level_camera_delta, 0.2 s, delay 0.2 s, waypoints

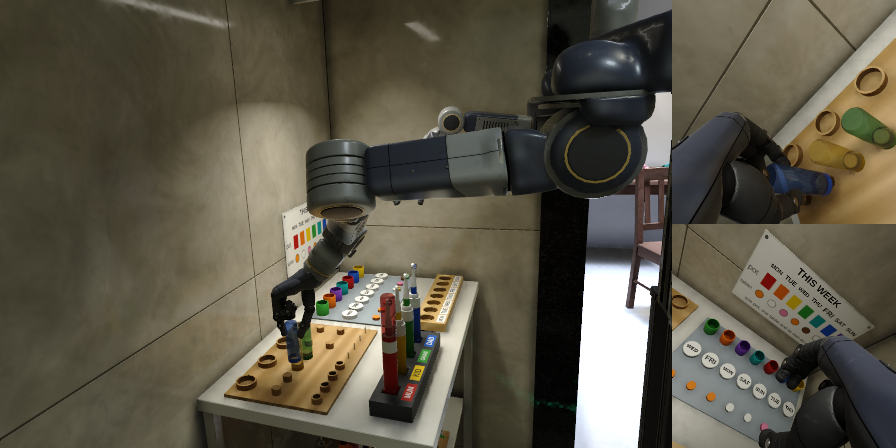R 184 242 1281, 0 100 0, -93 0 37, 50, tips 15 15 124, 23 79 125, 7 79 125, -10 40 66, -21 39 60. L -115 430 905, -9 97 -23, 93 0 -37, 10, tips 15 -30 124, 16 -67 125, 6 -44 70, -10 -40 62, -21 -40 56. Base. Camera 545, -1 23 97, 100 6 0

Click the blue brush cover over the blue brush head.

R501499500500500500501t500500500i500500500m500500500r500500499l499501499 L615395541500500501490t502482494i503519494m500500495r500500496l500499496 B500500500
